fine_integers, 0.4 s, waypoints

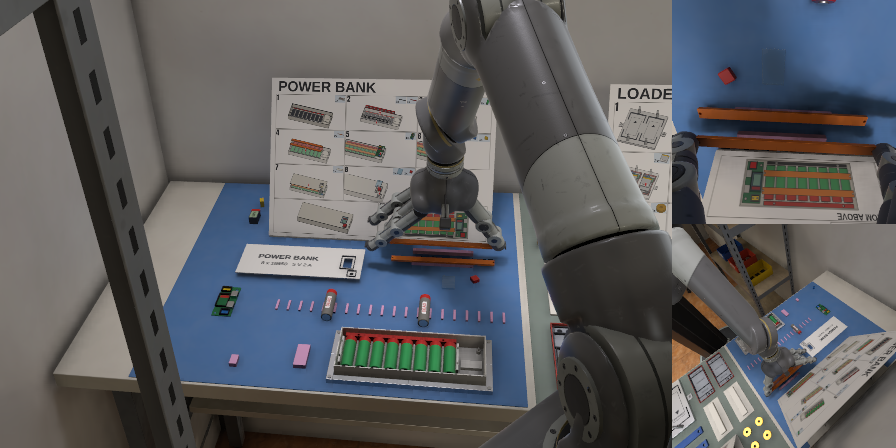R 646 -343 43, 15 -15 -98, 71 70 1, 152, tips 0 -99 173, 30 123 158, 0 102 172, -30 125 157. Base. Camera -150 449 860, 67 -47 -57, -60 -79 -5
64586,-34335,4336,11409,27139,-1127,15230,0,-9942,17268,3034,12348,15816,0,10205,17235,-3034,12483,15657,0,0,0

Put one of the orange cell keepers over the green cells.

59448,-26192,5336,11422,27149,-1137,15230,0,-9262,17610,3034,12500,15739,0,9294,17669,-3034,12362,15782,-57,0,-1
